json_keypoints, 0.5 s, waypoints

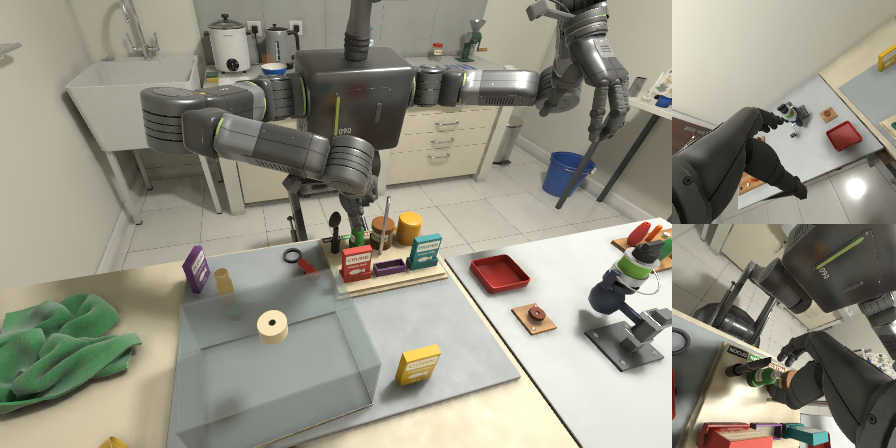R 384 -107 116, 5 22 -97, -95 32 2, 40, tips 15 19 125, 24 74 126, 6 74 126, -10 40 60, -21 39 54. L 465 274 326, 0 0 -100, -100 0 0, 96, tips 15 12 123, 21 -106 124, 4 -106 125, -13 -107 122, -28 -104 102. Base. Camera 886 -328 550, -73 25 -64, 31 95 2
{"right": {"points": [377.1, -134.0, 232.7, 411.8, -116.5, 115.3, 355.3, -97.6, 116.6], "thumb": [14.5, 19.4, 124.6], "index": [24.4, 74.1, 125.7], "middle": [6.2, 73.9, 125.6], "ring": [-9.8, 39.9, 59.6], "little": [-21.4, 38.9, 53.9]}, "left": {"points": [465.4, 274.8, 446.2, 407.4, 274.4, 326.1, 523.4, 274.5, 326.2], "thumb": [15.1, 12.0, 123.1], "index": [21.1, -105.7, 124.2], "middle": [4.0, -106.2, 125.3], "ring": [-12.5, -106.9, 121.5], "little": [-28.1, -104.4, 102.2]}, "base": [0.0, 0.0, 0.000]}

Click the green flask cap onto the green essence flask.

{"right": {"points": [384.8, -217.6, 283.2, 421.8, -212.2, 165.4, 372.6, -178.7, 166.5], "thumb": [14.7, 19.0, 124.6], "index": [23.4, 74.1, 125.7], "middle": [6.2, 73.6, 125.8], "ring": [-9.8, 40.0, 64.4], "little": [-20.9, 39.0, 57.3]}, "left": {"points": [464.9, 274.6, 447.0, 406.5, 274.5, 327.2, 522.5, 274.5, 326.8]}, "base": [-0.8, -0.3, 0.000]}
